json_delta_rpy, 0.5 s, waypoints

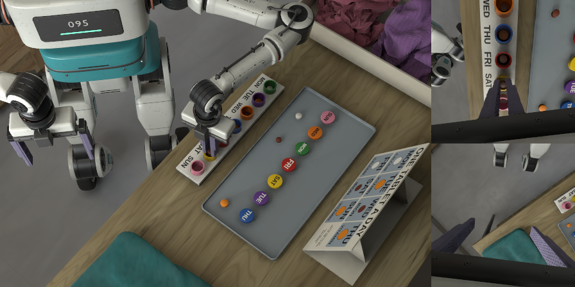R 465 -57 282, 0 0 -100, 0 100 0, 128. L 365 286 51, 0 0 -100, 58 81 0, 14. Base. Camera 1179 257 1562, -48 3 -88, 11 99 -3

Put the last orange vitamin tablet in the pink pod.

{"left": {"rotation": {"roll": -0.2, "pitch": 0.2, "yaw": 0.0}, "grip": 0.30}}
